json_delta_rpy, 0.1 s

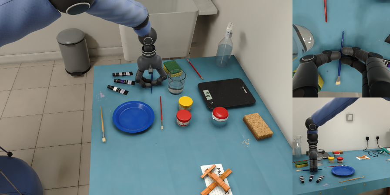R 800 -568 2, 4 -5 -100, -61 79 -7, 0, tips 0 -12 158, 15 10 159, -15 10 159. Camera 77 -1113 817, 55 44 -71, 62 -79 -1

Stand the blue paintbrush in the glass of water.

{"arm": {"position": {"x": 0.1, "y": -0.2, "z": 5.2}}}
